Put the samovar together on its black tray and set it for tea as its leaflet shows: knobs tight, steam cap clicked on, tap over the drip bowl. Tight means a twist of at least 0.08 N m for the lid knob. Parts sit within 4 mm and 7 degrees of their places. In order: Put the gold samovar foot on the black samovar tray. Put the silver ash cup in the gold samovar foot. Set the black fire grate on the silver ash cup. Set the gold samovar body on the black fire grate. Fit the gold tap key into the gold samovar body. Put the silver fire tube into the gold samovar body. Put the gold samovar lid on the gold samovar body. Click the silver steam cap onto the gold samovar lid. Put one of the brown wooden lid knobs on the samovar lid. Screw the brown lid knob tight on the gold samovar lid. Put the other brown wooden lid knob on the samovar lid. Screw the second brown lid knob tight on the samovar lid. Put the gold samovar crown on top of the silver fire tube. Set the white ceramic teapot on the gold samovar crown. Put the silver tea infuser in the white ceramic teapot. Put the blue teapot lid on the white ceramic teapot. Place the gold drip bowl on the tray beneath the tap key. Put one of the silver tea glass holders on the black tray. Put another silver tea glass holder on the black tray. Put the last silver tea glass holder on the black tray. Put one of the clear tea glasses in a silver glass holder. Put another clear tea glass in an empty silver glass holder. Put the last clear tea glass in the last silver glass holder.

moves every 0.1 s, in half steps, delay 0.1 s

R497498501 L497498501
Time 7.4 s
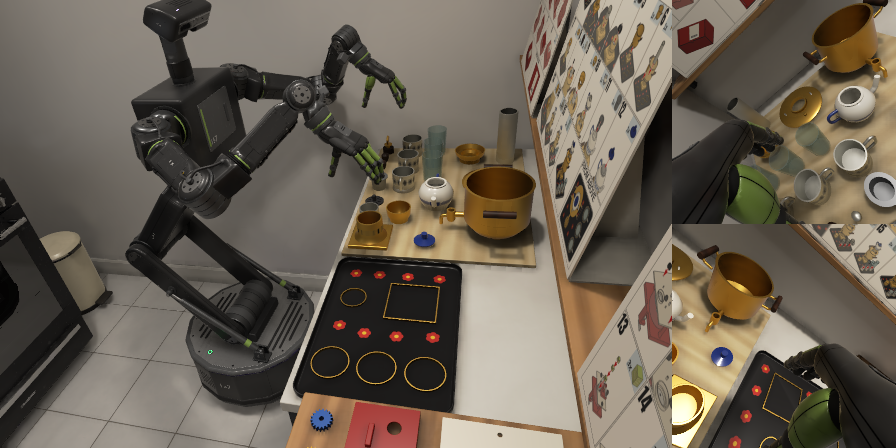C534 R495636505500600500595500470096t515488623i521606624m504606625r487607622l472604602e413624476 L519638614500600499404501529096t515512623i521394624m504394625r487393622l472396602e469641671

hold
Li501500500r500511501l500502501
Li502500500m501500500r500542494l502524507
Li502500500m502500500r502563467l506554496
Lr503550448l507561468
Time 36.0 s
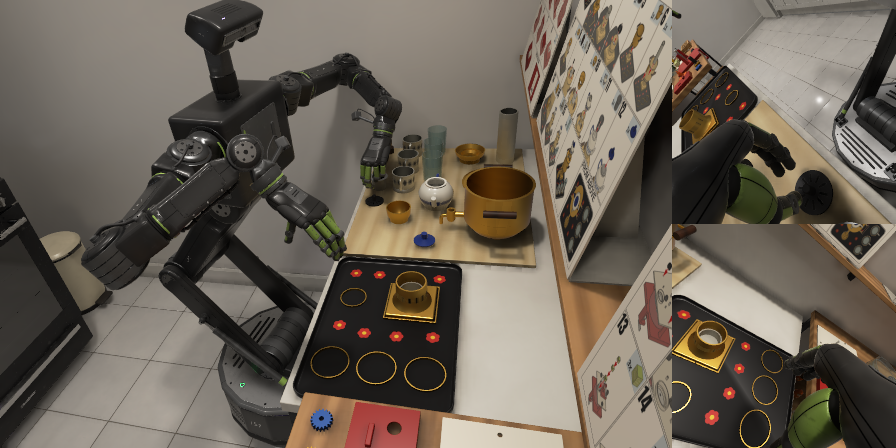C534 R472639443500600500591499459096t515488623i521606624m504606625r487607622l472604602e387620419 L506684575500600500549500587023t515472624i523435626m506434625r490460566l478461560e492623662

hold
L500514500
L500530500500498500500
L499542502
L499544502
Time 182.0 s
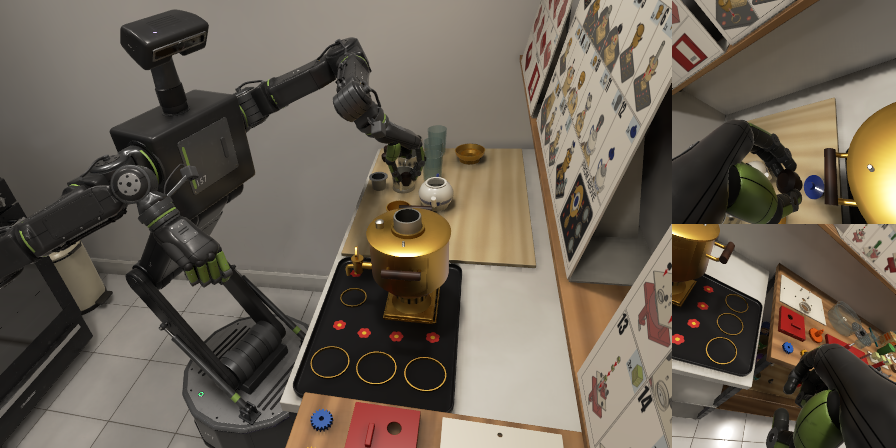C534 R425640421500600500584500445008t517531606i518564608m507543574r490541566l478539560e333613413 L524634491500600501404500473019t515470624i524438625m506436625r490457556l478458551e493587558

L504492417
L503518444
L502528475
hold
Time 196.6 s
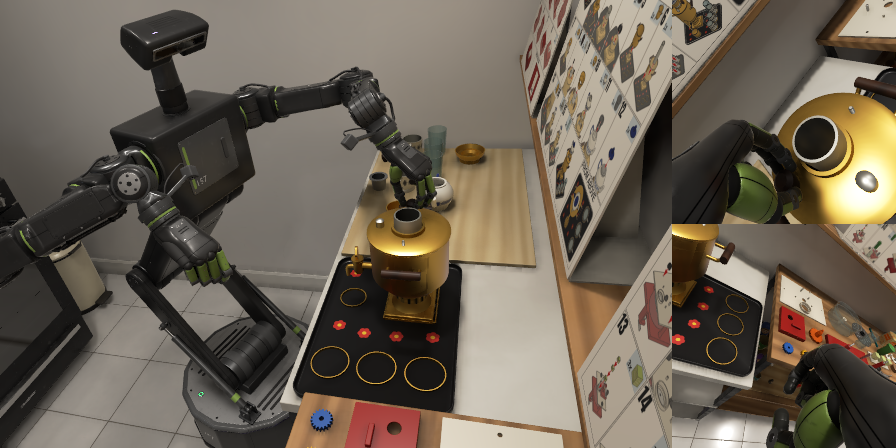C534 R425640422500600500584500445008t517531606i518564608m507543574r490541566l478539560e333613413 L524641475499600502430498572018t516468625i524438625m506432625r490460560l479460554e501608567

L501498503496536498500
Lt499493498r500499498l500499499
L501498503
hold
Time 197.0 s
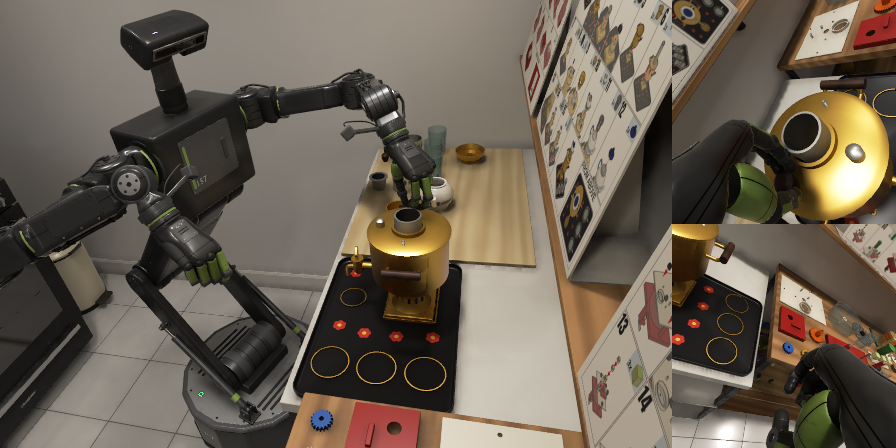C534 R425640421500600500584500445008t517531606i518564608m507543574r490541566l478539560e333613413 L524641475500600501442499582018t516468625i524438625m506432625r490459558l478459553e501610569

Lr500499499
L501498503500498500500t499497499i500501499m500501499
L499498502500496500500t500501500i500499500m500499500r500500501
L499498502500468500500t500502500i500497500m500498500r500501501
L499498502502426501500t500504500i500495500m500496500
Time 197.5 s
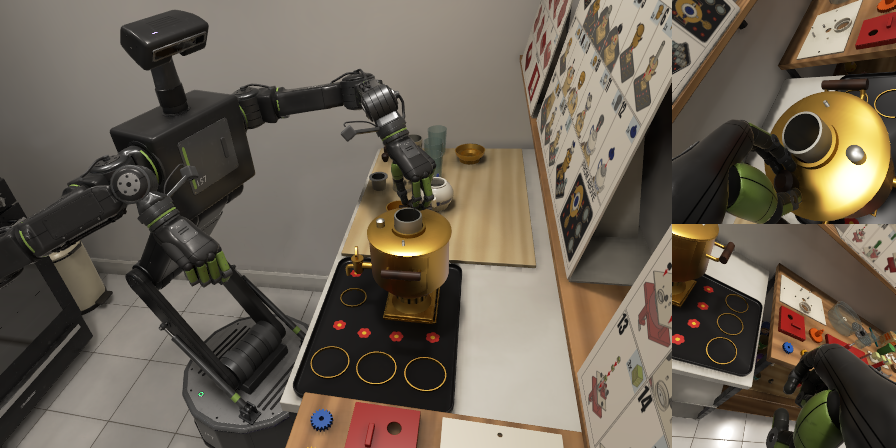C534 R425640421500600500584500445008t517531606i518564608m507543574r490541566l478539560e333613413 L524641475500600501439499579020t516469625i524437625m506431625r490458558l478459552e501610569

L500498500500396500500t500507500i500493500m500494500r500500502l500500502
L499498497501388498500t499503500i500496500m500499500r500502505l500502506
L501498498501386498500t499495500i500504500m500511500r500501508l501502507
L500498500501388498500i500505500m500511500e461482400
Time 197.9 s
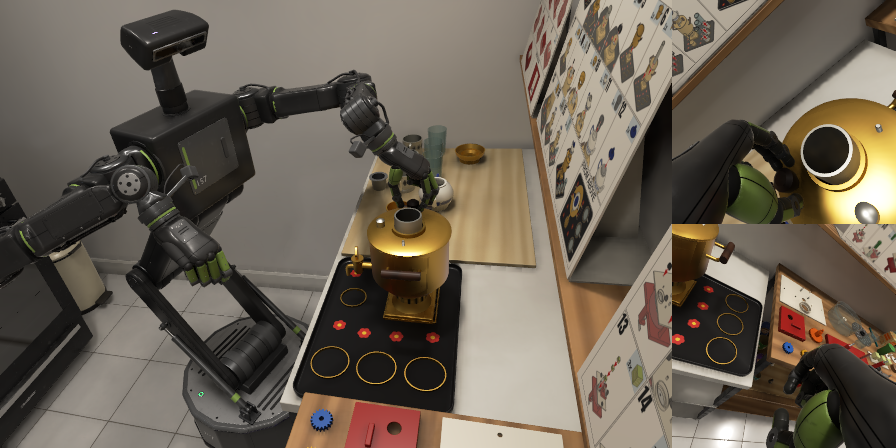C534 R425640421500600500584500445008t517531606i518564608m507543574r490541566l478539560e333613413 L524642475498600500400498507027t515473625i524432625m506430625r491460563l479461558e497606553

L499498502501418498500i500505500m500503500e465478421
Lt501497499i500501500m500501499
L498498505502522501500t501493498i499502499m500504498r500500498l500500498e506492516
L499498506500574500500t501493498m500506498r500500497
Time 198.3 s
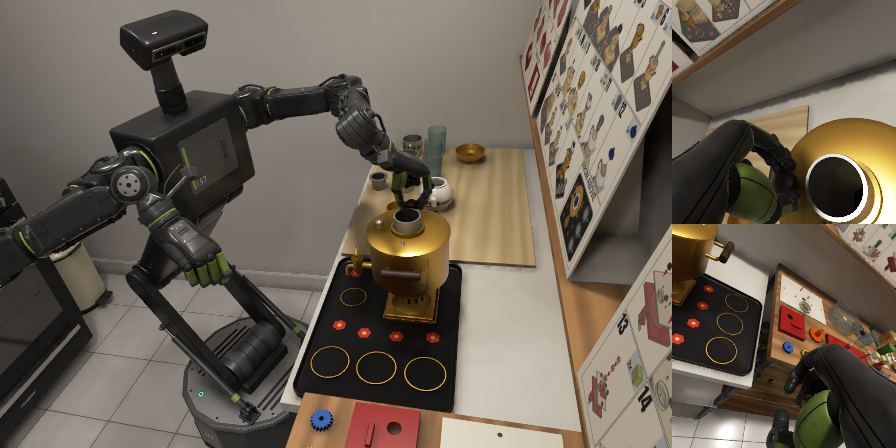C534 R425640421500600500584500445008t517531606i518564608m507543574r490541566l478539560e333613413 L524642474499600500404499474021t515470625i524436625m506432626r490460566l479461560e493603544

L499498508499602502500t500493498i500503499m500506498l501500497
L499498508499612502500r500500497l501500497
L498498505499612502500t498494498r500500497
L498498504497610501500l500500498
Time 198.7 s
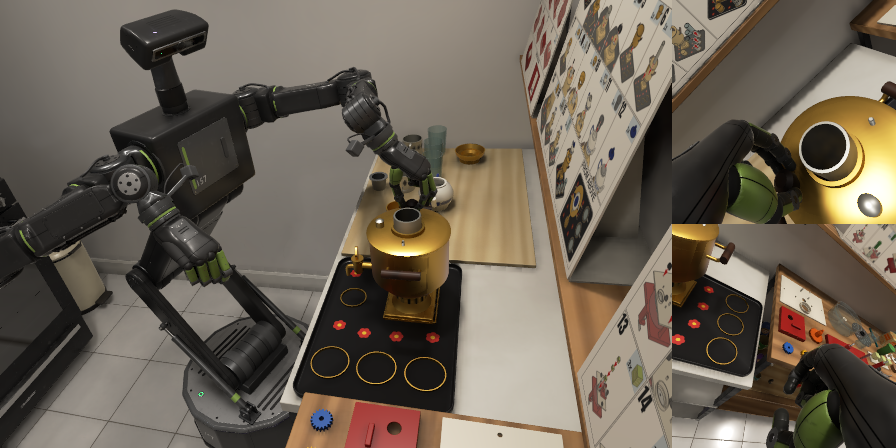C534 R425640422500600500584500445008t517531606i518564608m507543574r490541566l478539560e333613413 L524642475499600501416498554019t517469624i524437625m506433625r491460562l480461556e500607564

L500498504498584499500t499497499i500501500m500502499
L501496503498540499500t501500500i500499500m500500501r500500502l500500501
L499496502498484499500t501502500i500497500m500498500r500500502
L499498502500430500500t500504500i500495500m500496500
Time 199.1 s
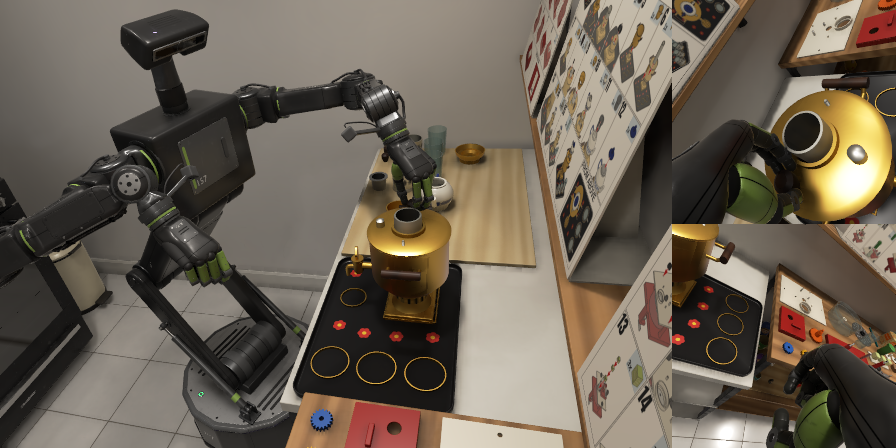C534 R425640421500600500584500445008t517531606i518564608m507543574r490541566l478539560e333613413 L524642475500600501436499577022t517471624i524436625m507432626r491460562l479461556e501610568

L498498499500398500500m500496499
L499496497500390500500
L501498498501388498500t498495500i500504500m500505500r499500503l500500503
L502498501501386498500t498495500i500504500m500510500e462482398
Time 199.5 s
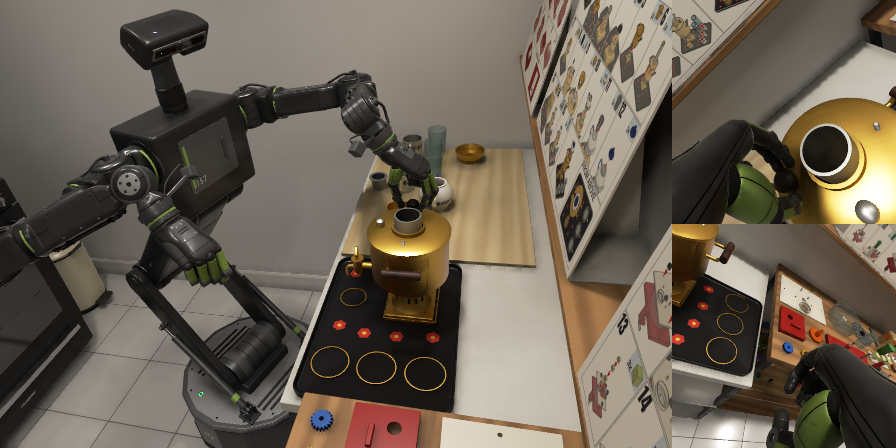C534 R425640421500600500584500445008t517531606i518564608m507543574r490541566l478539560e333613413 L524642475498600500400498509027t516473624i524433625m507429625r491460563l479461557e497606554

L499496502501414498500t499495500m500505500e464478418
L497496501501460498500t500500499i499499500m500501499
L498498504501516498500t501494499i499501500m499501499r500499499l500500499e503488512
L499498506500568500500t501493498m499503498r500500497l500500497
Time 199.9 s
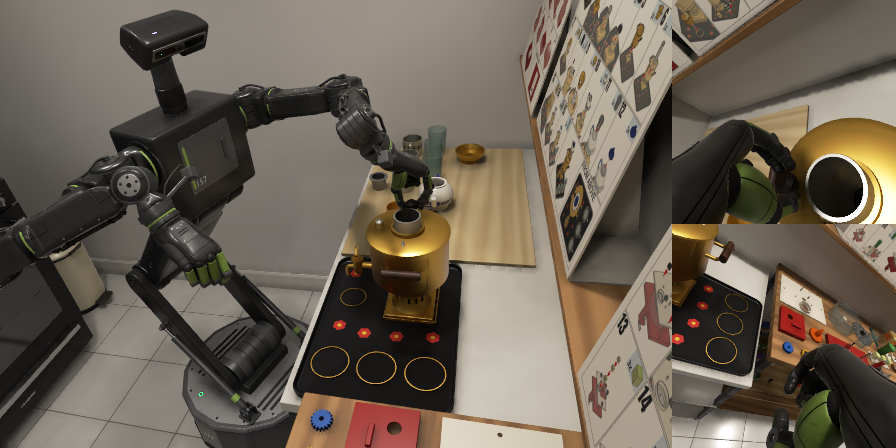C534 R425640421500600500584500445008t517531606i518564608m507543574r490541566l478539560e333613413 L524642474499600500402499478021t515470624i523435625m506432625r490460565l479461559e494603546

L499498508499600502500l501500497
L499498508499612502500i500502500m500505499r500500497
L499498506499612502500t498495499i500503499r500500497l501499498
L499498506500610500500l500500498
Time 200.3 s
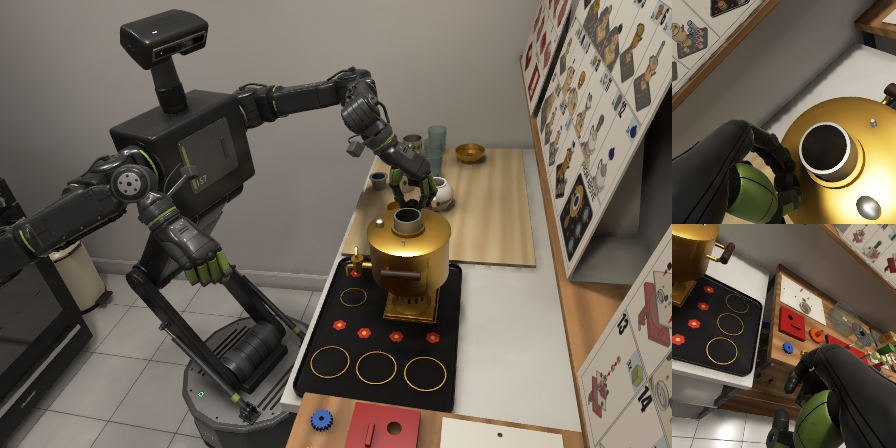C534 R425640422500600500584500445008t517531606i518564608m507543574r490541566l478539560e333612413 L524642475499600501415498552019t517468624i524437625m506433625r490460562l479461556e500606564

L500498504498588499500t499497499i500501499m500502499r500500499l500500499
L501498503497544501500t500499500i500499501m500500499r500500501l500501501
L501498503497492501500t500501500i500497501m500497500r500500502
L499498502500436500500t500503500i500495501m500495500
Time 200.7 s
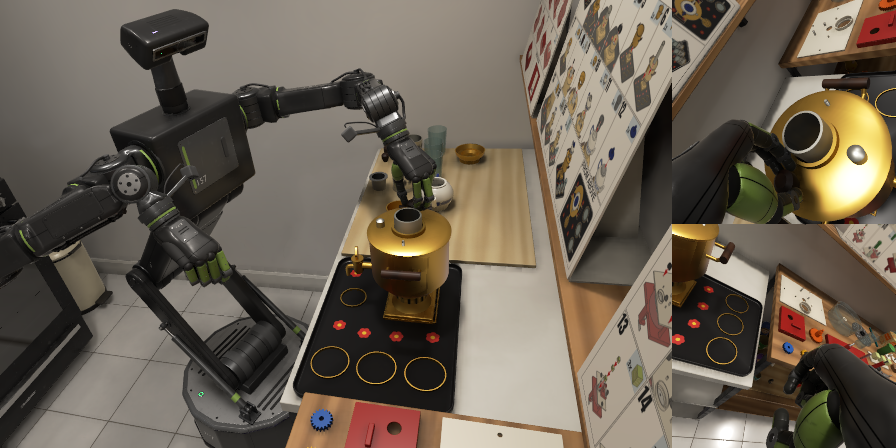C534 R425640422500600500584500445008t517531606i518564608m507543574r490541566l478539560e333613413 L524642475499600501437499577021t517470624i524436626m506432625r490460562l479461556e501609569

L498498499501400498500i500496500
L499496497501390498500t500504500i500497500m500499500
L501496498501388498500t498496500i500506500m500510500r500499504l500500504
L500496500501388498500t498496499i500504499m500502499r500499503l500500503
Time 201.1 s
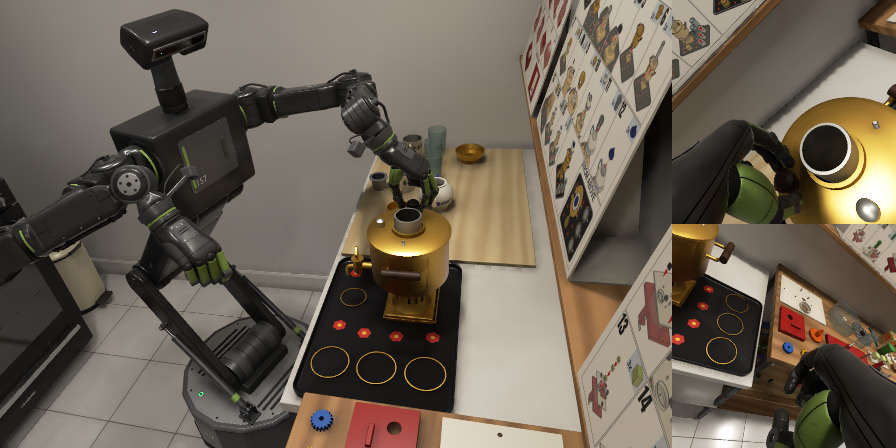C534 R425640421500600500584500445008t517531606i518564608m507543574r490541566l478539560e333613413 L524642475498600500403498522028t517473624i524432626m506429625r490460563l479461556e499606559

L499498502501408498500t498497500i500504500m500501500r500500503l500500503e462480413
L498498504501452498500t500499499i500501499m500502499
L500496504500508500500t501495499i499504499m500507499r500500498l501499498e500486509
L499498506499564502500i499503499m500505499r500500497e524494554
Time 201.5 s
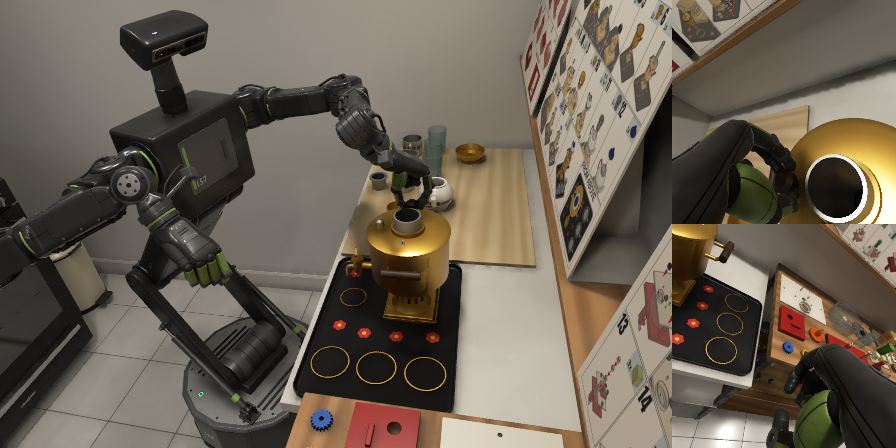C534 R425640421500600500584500445008t517531606i518564608m507543574r490541566l478539560e333613413 L524642474499600500403499476020t516470624i524437625m506432625r490460566l479461559e494603545

L497498507499600502500t500495499r500500497
L497498507500612500500t499494498r500500497l500500498
L499498506500612500500t498494498r500500497l500500498
L500498504499610502500r500500497l500500498
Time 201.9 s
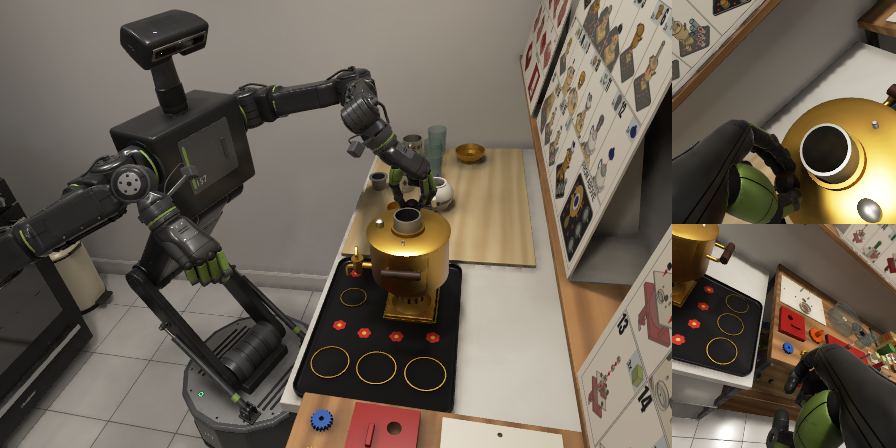C534 R425640422500600500584500445008t517531606i518564608m507543574r490541566l478539560e333613413 L524642475499600501414498550020t517470624i523437625m506433625r490460562l479460556e500606563

L500498504497592501500i500502500r500500497l500499498
L501498503496552498500
L501498503t498494499r500499498l500499498
Lt497497499i500500499m500502499
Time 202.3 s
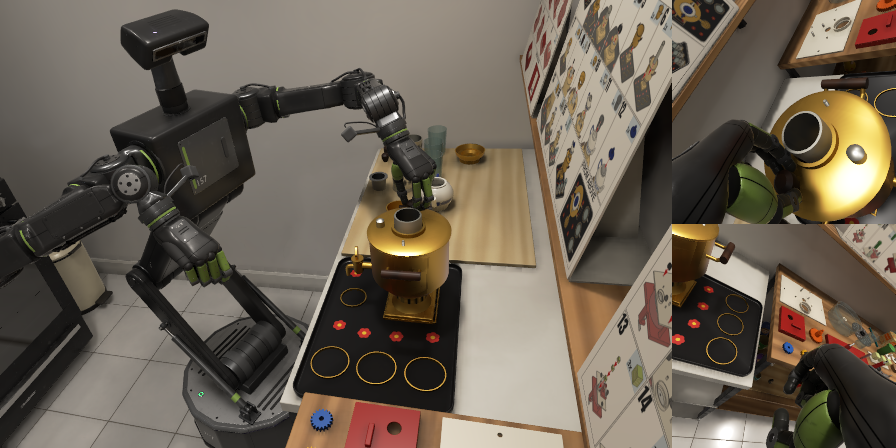C534 R425640422500600500584500445008t517531606i518564608m507543574r490541566l478539560e333613413 L524642475500600501442499582019t516470624i523438625m506433625r490460559l478459554e501610569

Lr499498500
Lt499498500i500501500m500501500r500499500
L500498504499498502500t501499500i500500501r500501500l500500501
L501498503500480500500t501501500i500498501m500498500
